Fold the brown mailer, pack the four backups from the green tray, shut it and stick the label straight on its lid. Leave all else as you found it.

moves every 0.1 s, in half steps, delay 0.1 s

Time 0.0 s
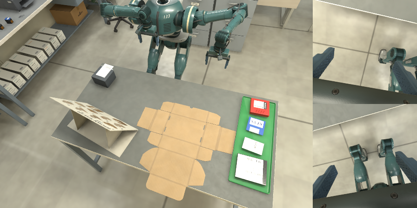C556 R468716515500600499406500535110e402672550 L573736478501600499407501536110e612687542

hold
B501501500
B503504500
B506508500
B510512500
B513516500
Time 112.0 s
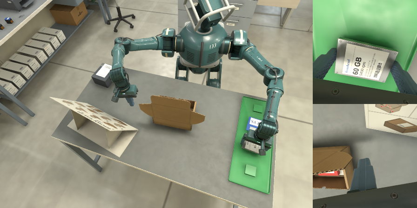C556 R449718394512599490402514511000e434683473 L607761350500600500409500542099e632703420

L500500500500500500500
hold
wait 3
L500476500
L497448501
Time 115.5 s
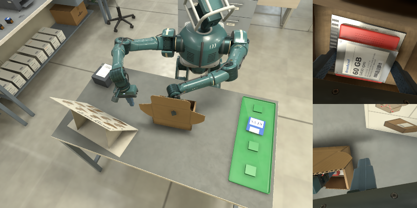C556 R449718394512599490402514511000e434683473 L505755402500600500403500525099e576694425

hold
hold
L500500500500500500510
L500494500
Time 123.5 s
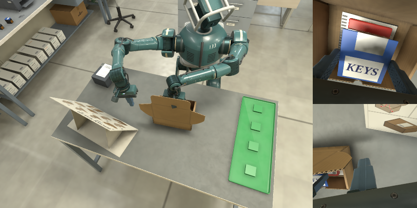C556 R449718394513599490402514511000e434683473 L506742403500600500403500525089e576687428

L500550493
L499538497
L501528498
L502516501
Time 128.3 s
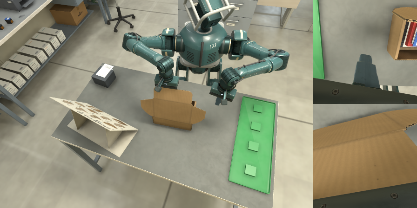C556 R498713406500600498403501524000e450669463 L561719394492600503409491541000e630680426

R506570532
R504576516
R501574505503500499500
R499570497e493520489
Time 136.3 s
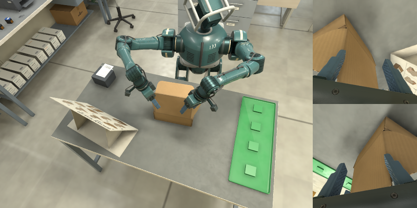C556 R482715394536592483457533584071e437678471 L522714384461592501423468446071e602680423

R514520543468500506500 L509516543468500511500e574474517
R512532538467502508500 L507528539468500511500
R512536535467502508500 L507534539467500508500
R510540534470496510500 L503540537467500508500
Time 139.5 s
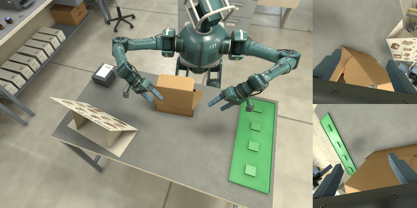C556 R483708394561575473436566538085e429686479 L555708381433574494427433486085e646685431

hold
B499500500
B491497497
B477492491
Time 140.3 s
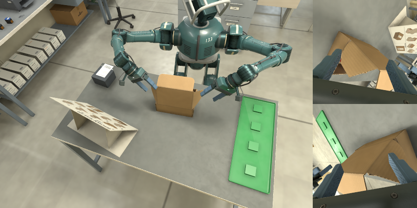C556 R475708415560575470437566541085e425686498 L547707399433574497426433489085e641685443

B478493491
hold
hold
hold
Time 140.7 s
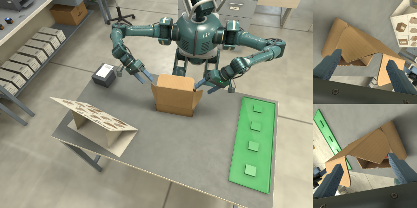C556 R471708425559574469438567542085e423686514 L542707408433574499426433491085e636685452

hold
hold
hold
R520506494503500499500 L480506502503500499500
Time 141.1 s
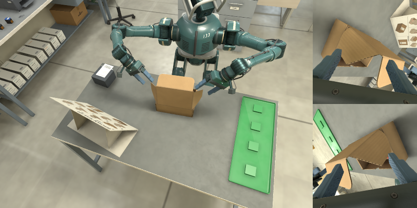C556 R471708424559575469438566542085e423686513 L543707407433574499426433491085e637685451

R541512487 L460512508504500498500
R549514485504500500500 L452514510504500498500
R547510491 L455512513503498499500
R546506497 L461506518
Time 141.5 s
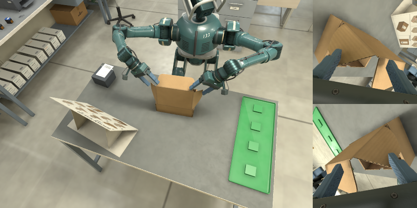C556 R480711422559575471438565544085e425685509 L534710409434575501425435489085e632685449

R543504503 L463502522
R538504502 L464502520e482488499
R536506498497500501500 L466506517497500501500e484488500
R528512503493500500500 L476512516493500503500
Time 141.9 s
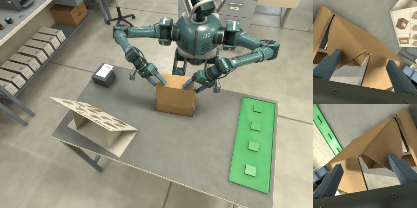C556 R489712422559575471438565544085e427684506 L526711413434575500425435488085e627683448

R516516508490502501500e492498516 L488516516491500504500
R509518512486502503500 L498518515486500503500
R506518513486500503500 L501518514486502503500
L500514507492500502500
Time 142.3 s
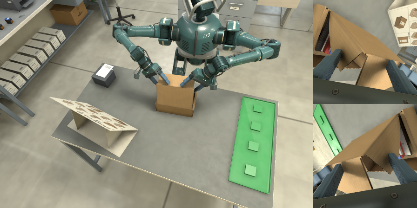C556 R492715424557574464437568538085e425684509 L524714417432574494427432494085e628682449

R500506500497500501497
R500504500500500500496
R498504499500500500490
R498504499
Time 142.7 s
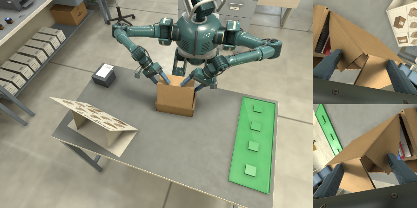C556 R493715425557573462437569536080e424685511 L525715418432573492427431496085e630683449

R496508500504500500508
L499504497
R498506499502500501500
hold
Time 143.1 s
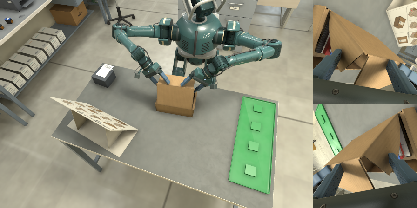C556 R492716425558573463437569536085e424685511 L524715417432573492427431496085e630683449

R500504500499502502500 L500506500498500499500
R501512510491502504500 L502514508490500501500
R505520519480500506500 L505522519479500504500
R505528526474500508500 L506528525474500505500
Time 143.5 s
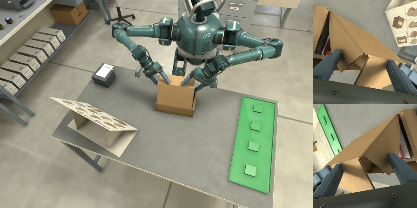C556 R493717427556571458436570532086e423686513 L525716419430571488429430500086e632683450

R505532526473500507500 L508532526472500504500
R504534524474500508500 L507534523473500502500e521482520
R504534521476502509500 L506534520475498503500e515480518
R503534518476502509500 L506534520475498503500e511488513
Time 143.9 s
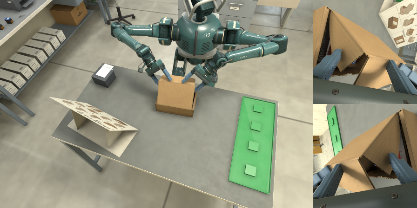C556 R494722433553563443432572516086e419690522 L526721425427563473432428516086e638680454

R501530517479502508500 L506532518477500503500e509500505
R491512518488502504500 L502520508487500502500e504502500
R482494517499502502500
R480486506512506507500
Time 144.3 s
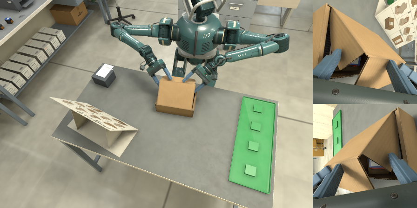C556 R494726438550557435430571507085e416694529 L527725429425556465435429526086e641680456

R483486494521510515500
R484486488525514520500e523444465
R484490488529516522500
R483500490531516521500
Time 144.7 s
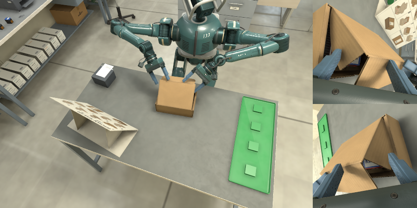C556 R490723437537572441423559524085e418688526 L527725429425556465435429526086e641680456

R485512493531516521500
R490518501525514520500
R495524504520510514500 L503500499
R498520503511506509500 L517490506
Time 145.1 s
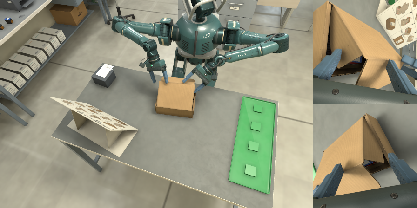C556 R487724436520587454419541543085e425678518 L527726429425557465434429525085e640680456

L533478508501500498500
L531468503505498484500
L521464496510498471500
L516458493515500464500
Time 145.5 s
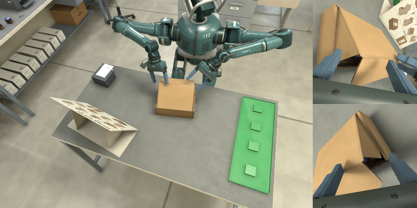C556 R487725436517589457419538546085e427676516 L533720430430563466429434523085e644677460

L518456494518502462500e461458502
L515462498516502465500
L511472497511500474500
L507486497506500487500
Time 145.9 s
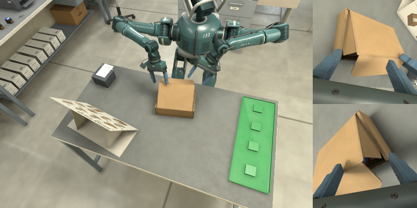C556 R487726436517588457419538545085e427676516 L537712429450583475414453517085e637668462

hold
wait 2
L500500500
L499504497501498498500
L494520487500486496500
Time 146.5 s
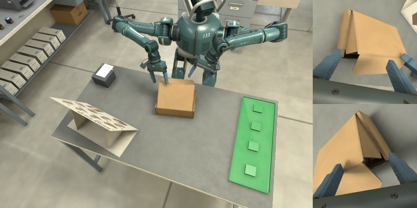C556 R487726436517588457419538545085e426676516 L537711429452585476412455517085e635667461

L485538475501474494500
L481546470502468492500
L484548469503466490500
L489544487501476494500e459486498
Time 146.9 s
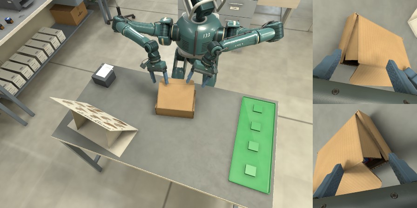C556 R487726436517588457419538545085e426676516 L535716425459587471409458504085e627664460

R499502497 L496536502499488497500e480490502
R498492487 L501520505e493496500
R496478479
R496462488
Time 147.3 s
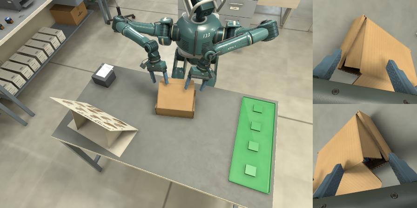C556 R487724436517589457419538545085e427676515 L533725423468588466408462489085e621662459

R496450502502496501500
R503448518508484502500
R510456527515470507500e514482497
R516466528518462509500
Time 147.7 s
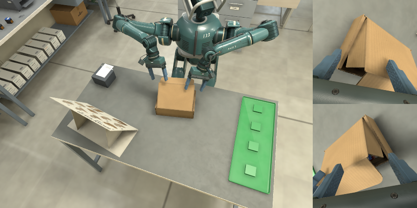C556 R486715436518590460417535542085e428673515 L533725423468588466408462490085e622662459

R517476526520460510500
R513484522518466509500
R511488516512474507500
R506494509505486503500
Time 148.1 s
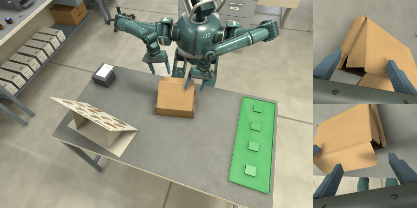C556 R489709441520596479405525521085e432670511 L533725423467588467408462490085e622662459

hold
hold
hold
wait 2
R523510512504500500460
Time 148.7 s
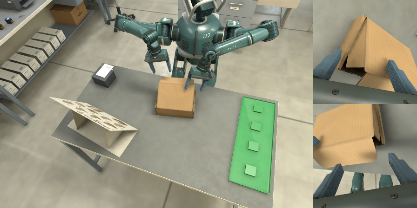C556 R490708442520596482404523516085e433670510 L533725423467588467408462490085e622662459

R548520525510498499460
R552522527510498499460e517488487
R542518523507498500460e515488490
R524510514504498498460e509494494
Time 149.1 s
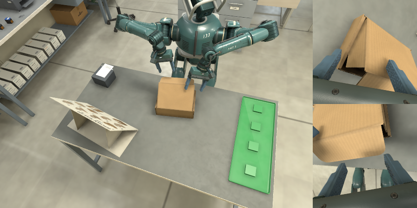C556 R498712446520597488404522516065e435669508 L533725423467588467408462490085e622662459

R509504505501500498460e501500498
R500502500500500500460
R500500500500500500462
hold
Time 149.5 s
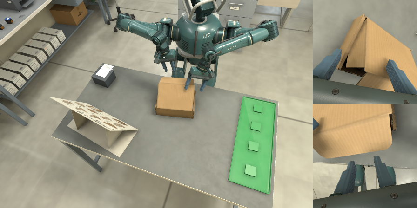C556 R501713448521597489404522516029e436668507 L533725423467588466408462490085e622662459

hold
hold
R501498498
hold
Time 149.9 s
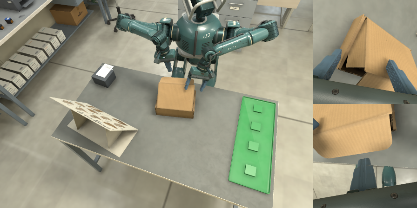C556 R501713448521597489404522516000e436668507 L533725423467588467408462490085e622662459

hold
hold
R505528491495500501500 L498500499504502498500
R511556486487502502500 L498502499506506494500
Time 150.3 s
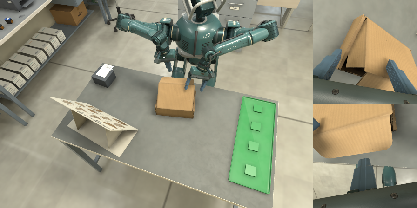C556 R502713448521597488404523516000e437668507 L533725423468589467408462490085e622662459

R510568480482504503500 L500504500507508492500
R503566476476506504500e495506501 L502502501510508492500
R496560467472506504500 L499502502509508494500
R494550459472506504500 L499502502506508494500
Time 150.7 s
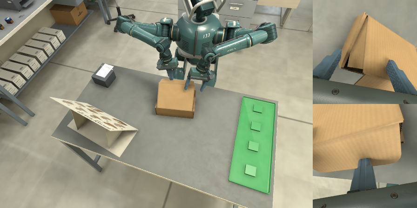C556 R503728443518595473404522515000e435670505 L533725423471592474406468493085e620664457

R494538459479506504500 L502504501510510492500
R495526466487504502500 L501504498512514491500
R496512479 L500504500509510494500
hold
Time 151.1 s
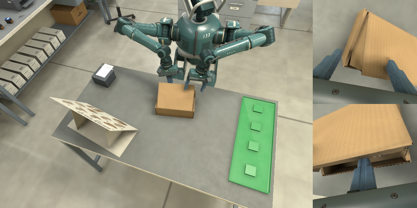C556 R502735436515591461404523515000e435672503 L533725423474595482404473498085e618667455

hold
R501500498499500502500
R499500497
hold
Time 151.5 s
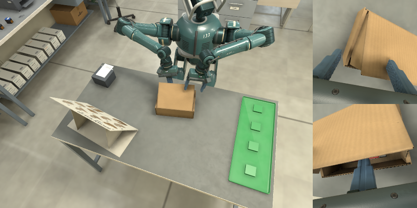C556 R502736435515590460404522515000e436672503 L533726423474595484403474499085e618667455

R498500499 L500502500501502498500
R501510503 L502508504501506491500
R502520508 L502514508500510484500
R501520510 L502520513502514480500
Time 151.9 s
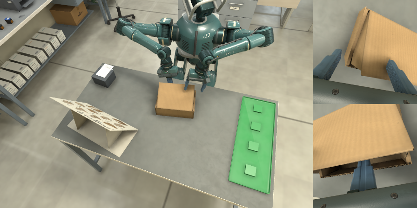C556 R502737436514590460404522515000e435672503 L534727423478596484403478502085e617667454

R501514514 L502524513505516480500
R501500529e493494515 L503528511505518480500e465500493
R497486543503500499500e488492528 L501532510506516478500
R483474548511498497500e479500539 L503534511508508479500
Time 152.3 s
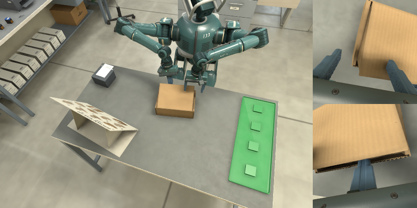C556 R502739441515590460404522515000e434672504 L534732426491599490401492513085e610667453

R468468546518494497500e471510543 L501536510509502482500
R458466535520494498500e471516541 L500534507507500485500
R452468522518496497500e476518532 L500532504506500490500
R452472513516496496500e482514526 L501530503507500492500
